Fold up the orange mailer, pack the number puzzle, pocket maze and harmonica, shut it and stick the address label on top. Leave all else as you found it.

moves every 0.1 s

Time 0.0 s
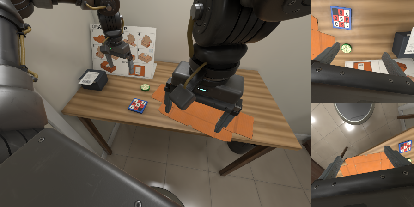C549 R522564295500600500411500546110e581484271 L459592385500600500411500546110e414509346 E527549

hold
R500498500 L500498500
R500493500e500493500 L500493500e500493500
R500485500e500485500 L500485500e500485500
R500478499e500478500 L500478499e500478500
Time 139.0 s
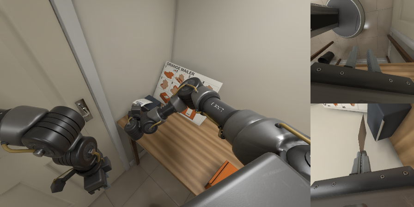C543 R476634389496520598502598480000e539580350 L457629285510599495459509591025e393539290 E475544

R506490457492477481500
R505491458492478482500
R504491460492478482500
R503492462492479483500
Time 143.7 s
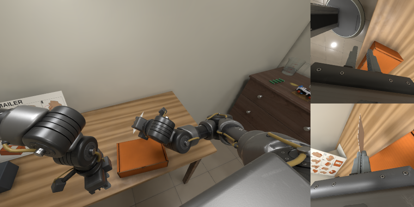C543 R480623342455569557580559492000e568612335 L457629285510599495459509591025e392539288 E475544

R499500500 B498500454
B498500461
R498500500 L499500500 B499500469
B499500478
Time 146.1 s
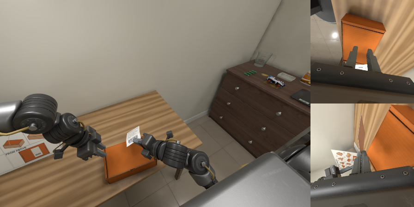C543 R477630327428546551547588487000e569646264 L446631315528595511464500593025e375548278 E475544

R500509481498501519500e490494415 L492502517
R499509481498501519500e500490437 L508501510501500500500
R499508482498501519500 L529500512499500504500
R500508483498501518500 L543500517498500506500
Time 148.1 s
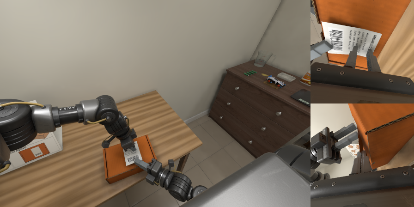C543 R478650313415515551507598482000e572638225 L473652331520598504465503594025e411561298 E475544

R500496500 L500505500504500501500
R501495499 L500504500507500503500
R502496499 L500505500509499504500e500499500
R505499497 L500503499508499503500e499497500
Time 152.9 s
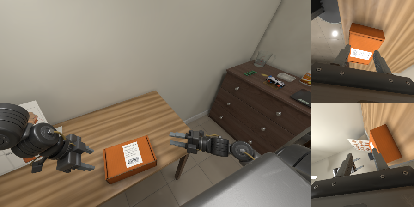C543 R519638335405515529511598484050e617625262 L437628304531594514464498593060e364546266 E475544

hold
hold
hold
hold
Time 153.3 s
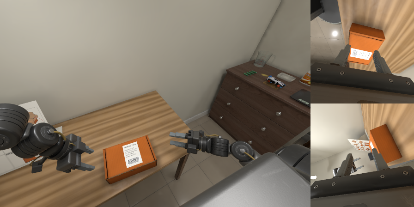C543 R519638335405515529511598484050e617625262 L437628305531594514464498593060e364546266 E475544

done
